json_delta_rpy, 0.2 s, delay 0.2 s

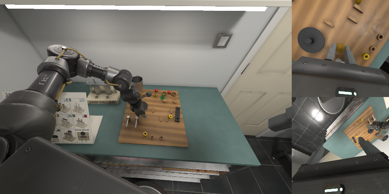R 266 -184 488, 11 16 -98, 20 96 18, 110. L 501 186 64, 19 -28 -94, -83 -55 -1, 27. Base. Head 21 46. Camera 125 28 645, 64 25 -72, 36 -93 0

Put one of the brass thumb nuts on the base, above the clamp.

{"left": {"position": {"x": 7.5, "y": 37.7, "z": 24.4}, "rotation": {"roll": -0.1, "pitch": -0.1, "yaw": 1.5}, "grip": 0.16}}
